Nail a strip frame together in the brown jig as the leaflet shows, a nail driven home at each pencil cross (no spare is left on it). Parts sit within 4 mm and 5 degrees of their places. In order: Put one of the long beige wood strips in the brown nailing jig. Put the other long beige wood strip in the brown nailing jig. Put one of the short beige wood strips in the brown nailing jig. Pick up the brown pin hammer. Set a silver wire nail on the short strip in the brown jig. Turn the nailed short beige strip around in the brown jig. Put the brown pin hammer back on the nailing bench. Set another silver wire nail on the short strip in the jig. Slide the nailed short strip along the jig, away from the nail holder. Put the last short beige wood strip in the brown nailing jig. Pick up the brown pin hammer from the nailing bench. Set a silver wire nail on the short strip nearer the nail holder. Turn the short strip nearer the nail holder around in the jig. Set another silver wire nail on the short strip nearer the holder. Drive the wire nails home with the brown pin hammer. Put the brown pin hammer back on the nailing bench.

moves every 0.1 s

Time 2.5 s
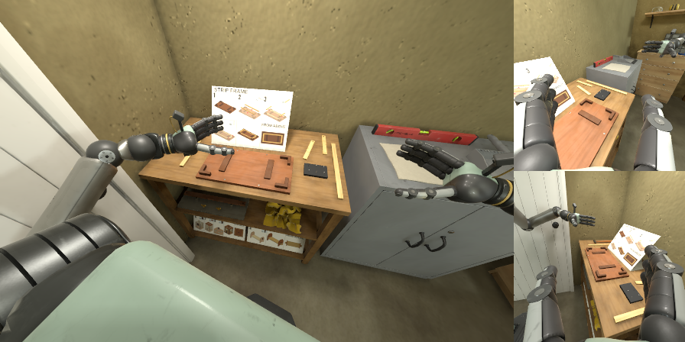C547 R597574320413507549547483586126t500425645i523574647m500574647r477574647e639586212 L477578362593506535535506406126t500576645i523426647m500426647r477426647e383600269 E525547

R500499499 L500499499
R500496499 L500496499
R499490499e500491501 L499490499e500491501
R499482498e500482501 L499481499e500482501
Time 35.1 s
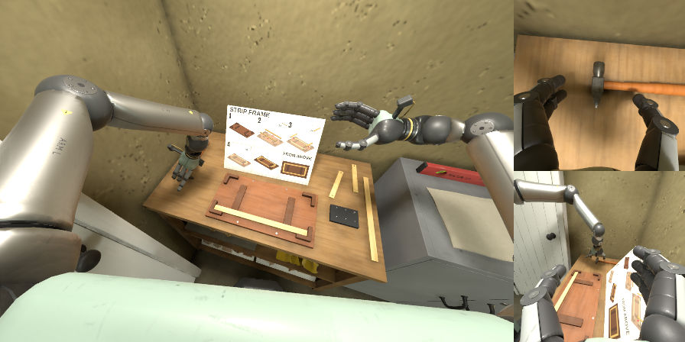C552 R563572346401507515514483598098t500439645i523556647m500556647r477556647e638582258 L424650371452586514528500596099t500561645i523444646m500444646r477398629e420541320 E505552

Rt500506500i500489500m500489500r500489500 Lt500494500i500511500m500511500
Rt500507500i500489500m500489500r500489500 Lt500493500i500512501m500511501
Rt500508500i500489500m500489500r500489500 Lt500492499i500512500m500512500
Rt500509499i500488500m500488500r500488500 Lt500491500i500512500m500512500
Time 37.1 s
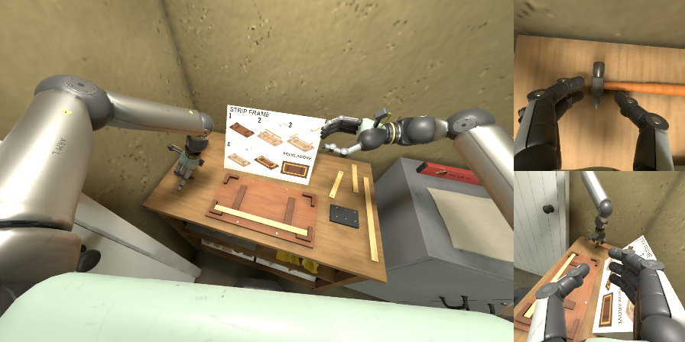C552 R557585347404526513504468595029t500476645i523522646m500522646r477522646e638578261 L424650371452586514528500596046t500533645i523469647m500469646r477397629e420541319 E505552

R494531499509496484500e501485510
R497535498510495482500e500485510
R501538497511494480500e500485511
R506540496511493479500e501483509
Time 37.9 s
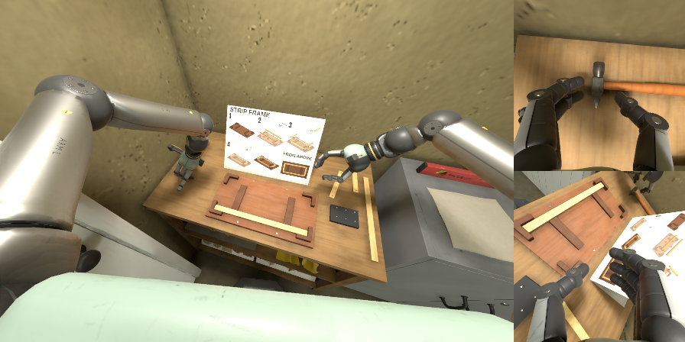C552 R567620343432573509458451576030t500475645i523523647m500523647r477523647e640563266 L424650371452586514528500596046t500533645i523469647m500469646r477397629e420541319 E505552

R534536488509488477500e502481503
R538534487507487477500e501481504
R541530486506487478500e501484502
R545527485505486479500e501485500
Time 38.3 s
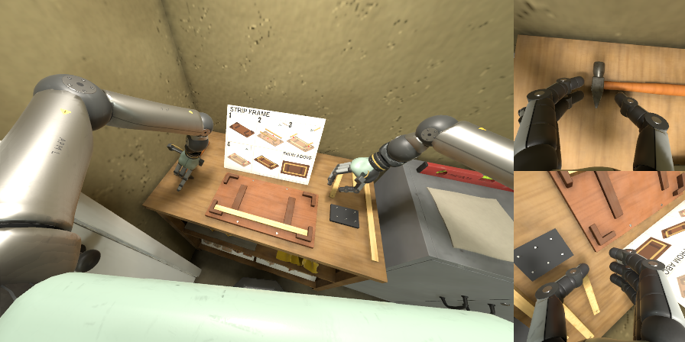C552 R584635338457590507430462560030t500475645i523523647m500523647r477523647e642556265 L424650371452587514528500596046t500533645i523469647m500469646r477397629e420541319 E505552

R545524483504486480500e502485500
R544520482502487482500e501487498
R542515483501488483500e501489499
R540512483500489485500e501488499
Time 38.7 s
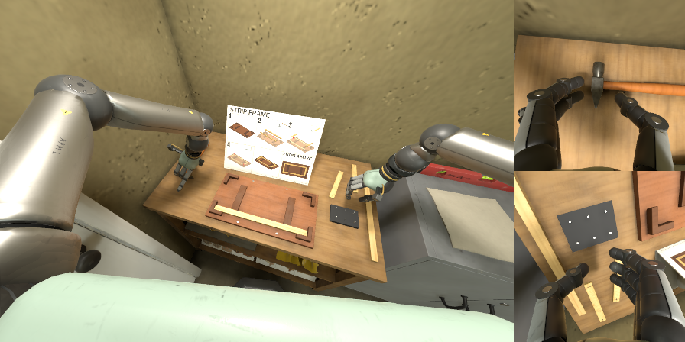C552 R604644331480598504412481544030t500475645i523523647m500523647r477523647e643550264 L424650371452586514528500596046t500533645i523469647m500469646r477397629e420541320 E505552

R535511483500490487500e501490498
R530507486499491488500e501492500
R527506487499492490500e500493500
R521504489499493492500e500495500 L499500499
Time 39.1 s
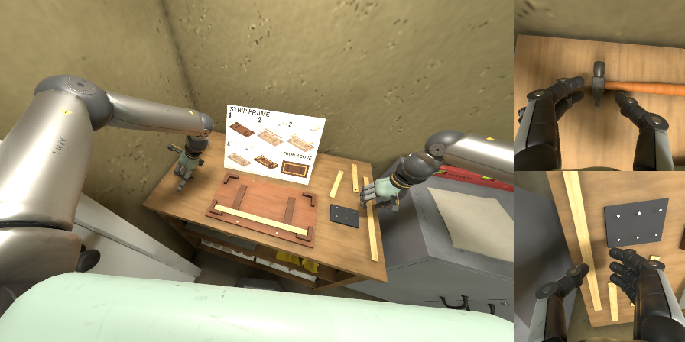C552 R617647326495600501405495532030t500475645i523523647m500523647r477523647e644546262 L424650371452586514528500596046t500533645i523469647m500469646r477397629e420541319 E505552

R515501491499495494500
R510501493499497496500
R505500496
hold
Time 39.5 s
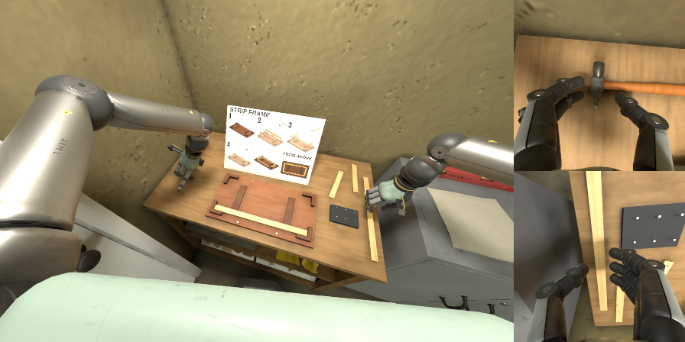C552 R621648324500600500404500528030t500475645i523523647m500523647r477523647e644545261 L424650371452586514528500596046t500533645i523469647m500469646r477397629e420541320 E505552

hold
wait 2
R499509499
R499520499
R499526499
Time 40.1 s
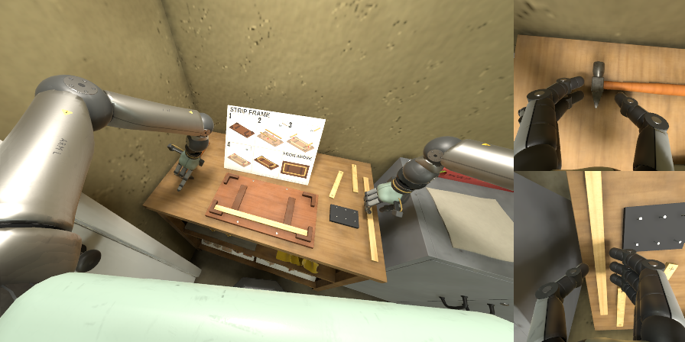C552 R621653324500600500404500528030t500475645i523523647m500523647r477523647e644547262 L424650371452586514528500596046t500533645i523469647m500469646r477397629e421541320 E505552

R499524500
R499519499
R499513499
R499506499
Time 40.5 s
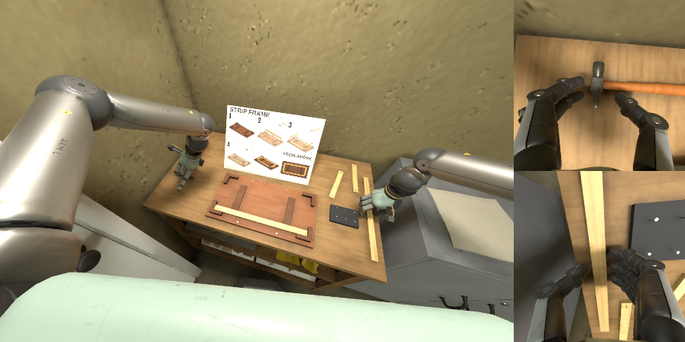C552 R621662324500600500404500528030t500475645i523523647m500523647r477523647e642550264 L424650371452586514528500596046t500533645i523469647m500469646r477397629e420541319 E505552

hold
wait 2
Rt500503500i500497500m500497500r500497500
Rt500505500i500495500m500495500r500495500
hold
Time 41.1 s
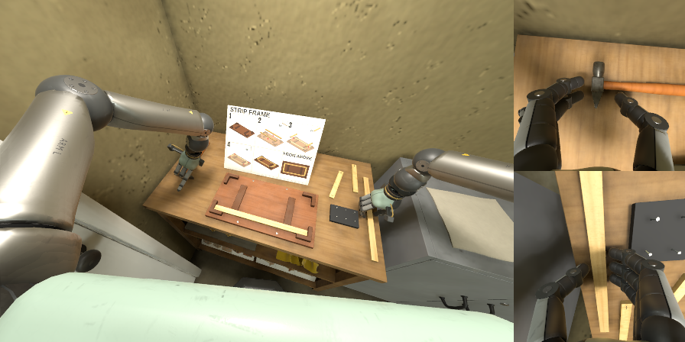C552 R621662324500600500404500528028t500476645i523522647m500521646r477521646e643551265 L424650371452587514528500596046t500533645i523469647m500469646r477397629e421541320 E505552

Rt500505500i500495500m500495500r500495500
Rt500505500i500495500m500495500r500495500
Rt500505500i500495500m500495500r500495500
Rt500506500i500495500m500495500r500495500
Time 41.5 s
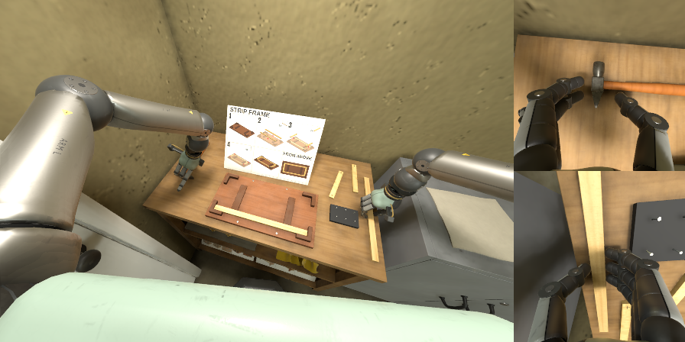C552 R622662324500600500404500528020t500478645i523516647m500516647r477516647e642551265 L424650371452586514528500596046t500533645i523469647m500469646r477397629e421541320 E505552

Rt500501500i500499500m500498500r500498500
Rt500507498i500498499m500498499r500498499
Rt500513495i500495498m500495498r500495498
Rt500518493i500493497m500493497r500493497
Rt500517493
